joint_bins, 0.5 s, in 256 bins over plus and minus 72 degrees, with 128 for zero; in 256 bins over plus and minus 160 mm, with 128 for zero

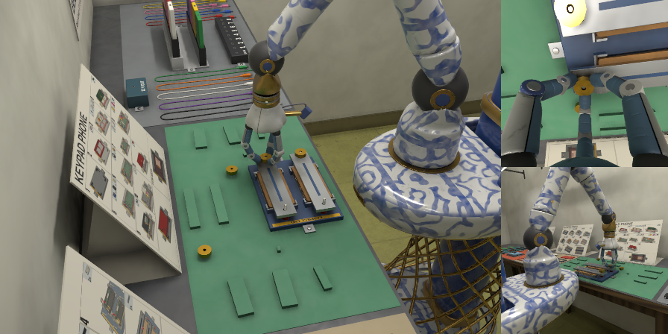R joints 23 20 8 125 -5 36 -63, 409 -100 52, -1 0 -100, 62 78 0, 21, tips 0 -20 146, 16 7 146, -16 10 146. Torso joints 504. Base. Camera 662 822 768, -18 -77 -62, -97 23 -1

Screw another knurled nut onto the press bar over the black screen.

106 128 103 127 143 128 228 11 128 132 126 122 127 124 132 124 124 128 128 128 128
